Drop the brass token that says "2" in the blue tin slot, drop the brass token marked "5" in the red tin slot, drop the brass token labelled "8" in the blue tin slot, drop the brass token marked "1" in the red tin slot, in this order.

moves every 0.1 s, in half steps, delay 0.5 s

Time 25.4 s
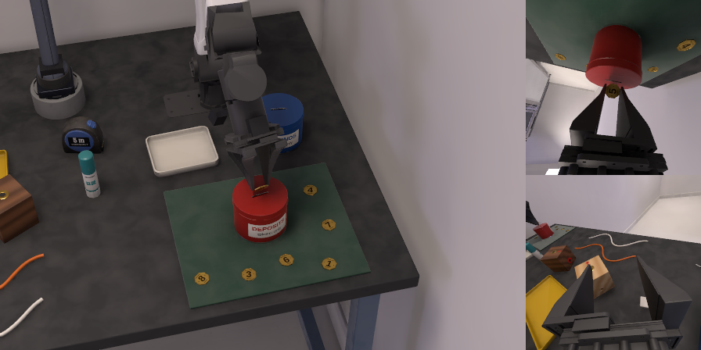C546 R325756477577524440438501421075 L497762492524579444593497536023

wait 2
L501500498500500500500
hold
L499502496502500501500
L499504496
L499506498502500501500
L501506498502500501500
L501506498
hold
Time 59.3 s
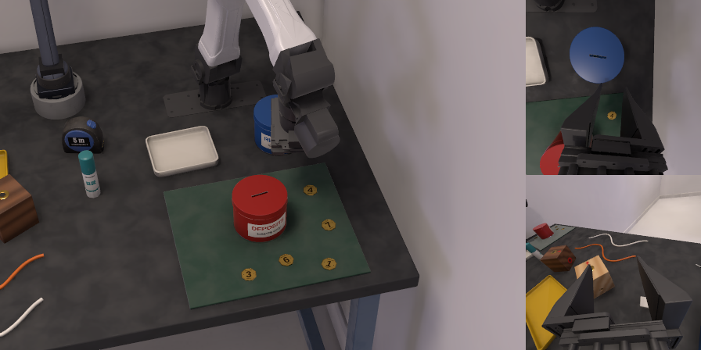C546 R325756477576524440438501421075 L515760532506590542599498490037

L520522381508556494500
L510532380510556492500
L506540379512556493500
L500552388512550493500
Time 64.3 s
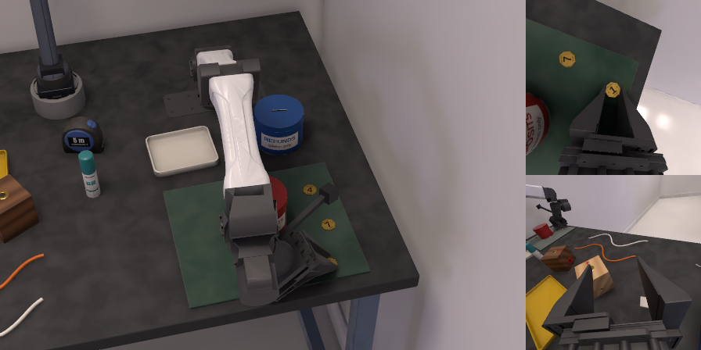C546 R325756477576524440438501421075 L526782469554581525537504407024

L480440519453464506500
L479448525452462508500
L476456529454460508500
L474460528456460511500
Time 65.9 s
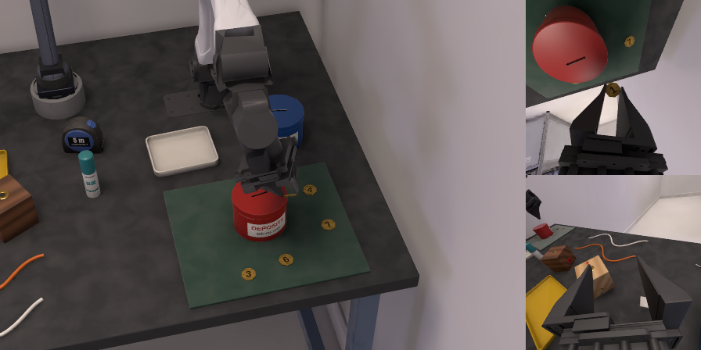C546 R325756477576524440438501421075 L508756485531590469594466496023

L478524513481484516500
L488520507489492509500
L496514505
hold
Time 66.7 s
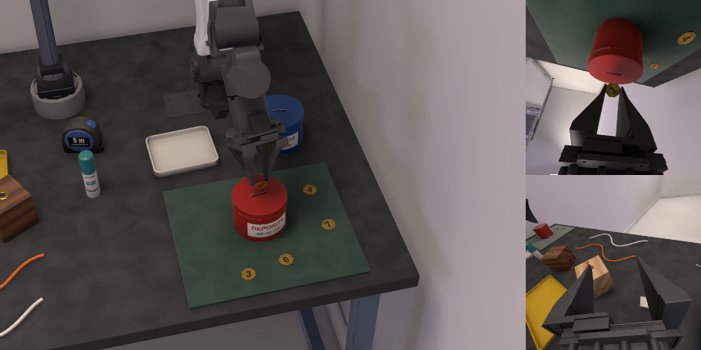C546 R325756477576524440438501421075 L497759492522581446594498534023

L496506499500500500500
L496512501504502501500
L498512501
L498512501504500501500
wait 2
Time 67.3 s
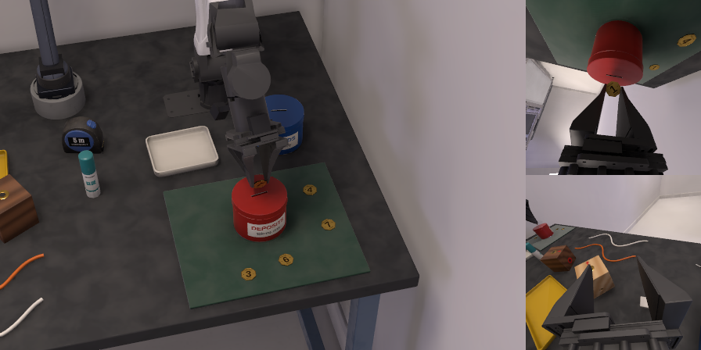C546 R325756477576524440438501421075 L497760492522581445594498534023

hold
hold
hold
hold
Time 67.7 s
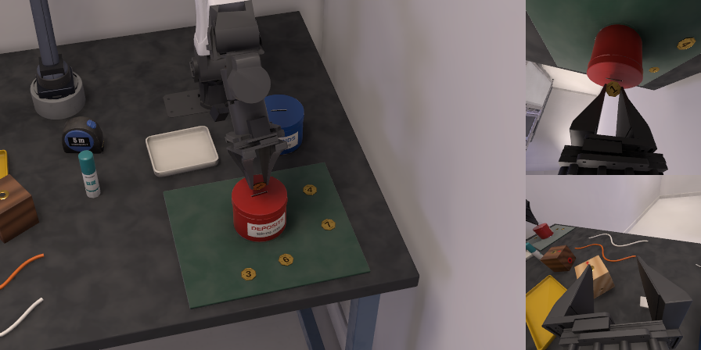C546 R325756477576524440438501421075 L496761492521582447594497533023

hold
L499504498
L500504494
hold
L502500492500500500500
hold
L500500492
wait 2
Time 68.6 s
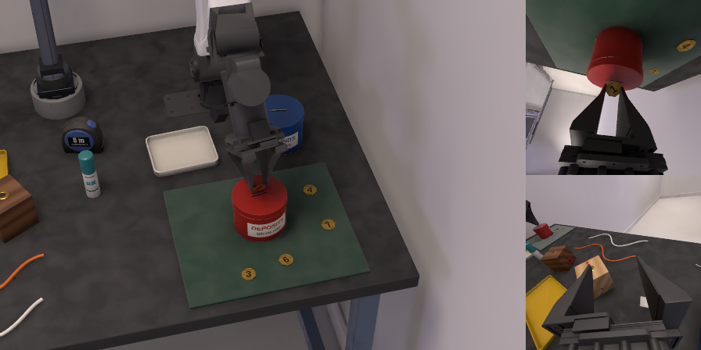C546 R325756477576524440438501421075 L496762492521583448594497533023

hold
hold
hold
hold
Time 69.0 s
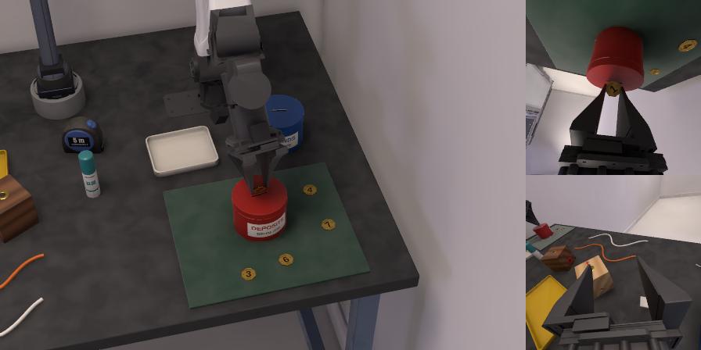C546 R325756477576524440438501421075 L497763491521583448594497533023

hold
L501500496
L501502496
hold
L499504496
L499508498502500501500
L501510498
L501508498502500501500
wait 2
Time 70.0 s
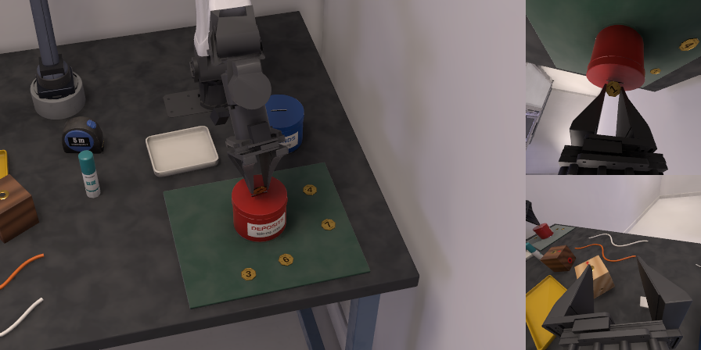C546 R325756477576524440438501421075 L497763491521583447594497533023

hold
hold
L500504500502500501513
hold
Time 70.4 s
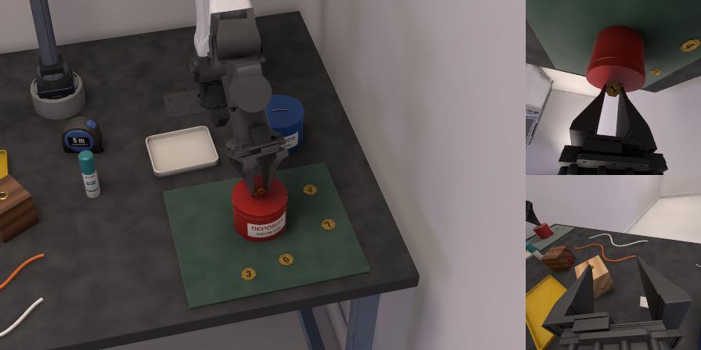C546 R325756477576524440438501421075 L497763491521583448594497533023

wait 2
L498500499
L498496499
L498494499
hold
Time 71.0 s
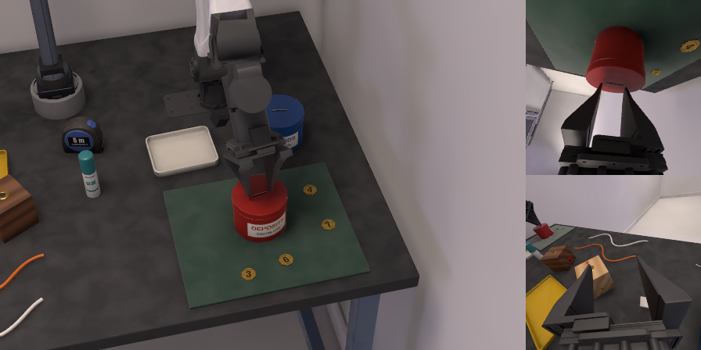C546 R325756477576524440438501421075 L497764491521583448594497533036

hold
hold
L500490500502500501514
L498478501504502501500
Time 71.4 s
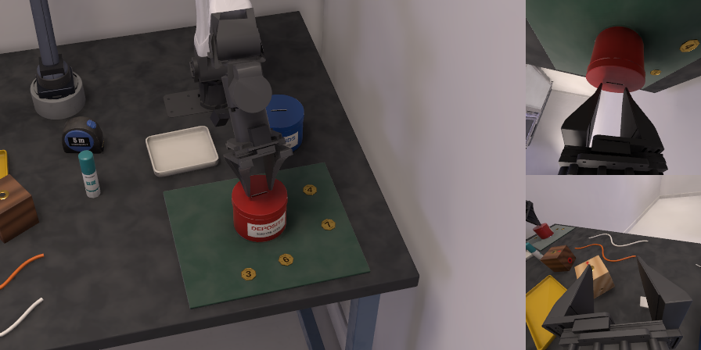C546 R325756477576524440438501421075 L497763491521583448594497533036

L495460505508504502500
L497448512514506504500
L495438519519508507500
L492432529523510508500
L492434535523510508500
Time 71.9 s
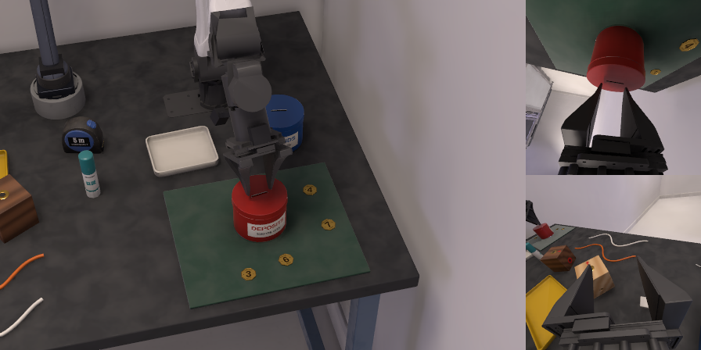C546 R325756477576524440438501421075 L497763491520584449594497533038

L492444535521510508500
L493460533519508507500
L492476531517506507500
L492490521511504505500
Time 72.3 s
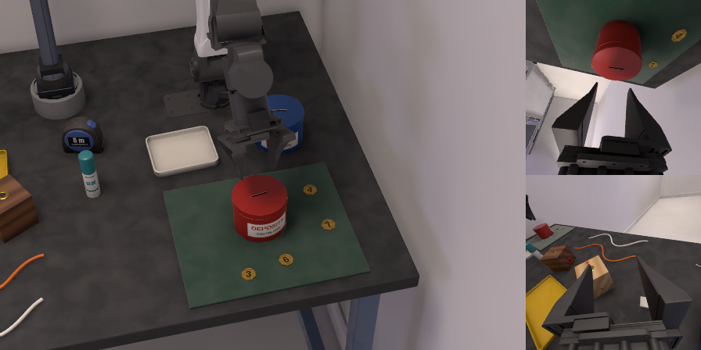C546 R325756477576524440438501421075 L496753493517588455595497530050

L495500509
L499504502
hold
hold
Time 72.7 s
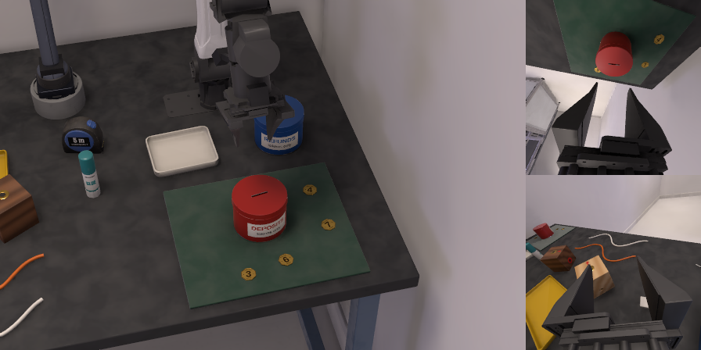C546 R325756477576524440438501421075 L494742500510594467597498523050

L499502502
hold
hold
hold
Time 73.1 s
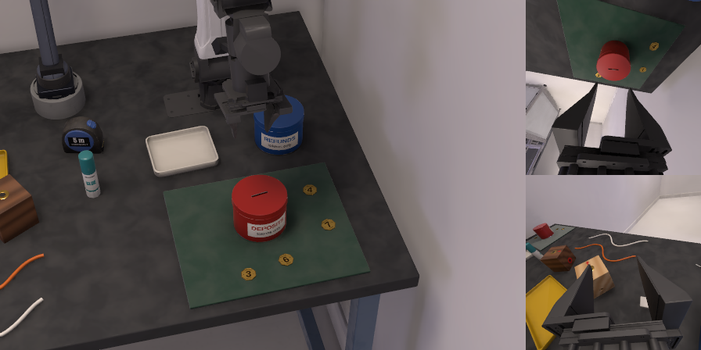C546 R325756477576524440438501421075 L493741502507596471598499522050

hold
hold
hold
hold
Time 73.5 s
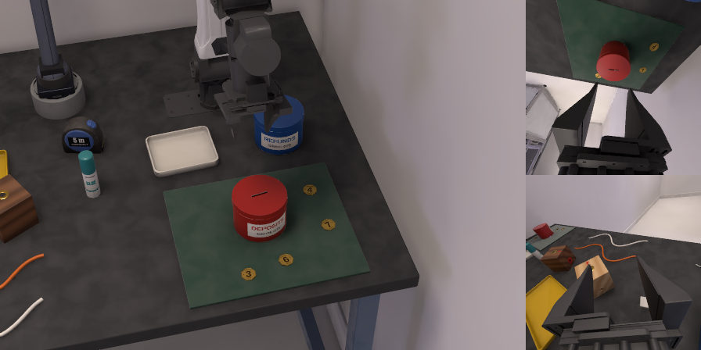C546 R325756477576524440438501421075 L493741502507596472598499522050

hold
hold
hold
hold
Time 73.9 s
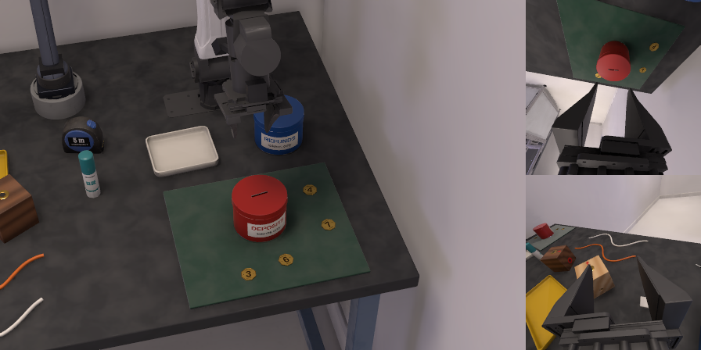C546 R325756477576524440438501421075 L493741502507596472598499522050

done
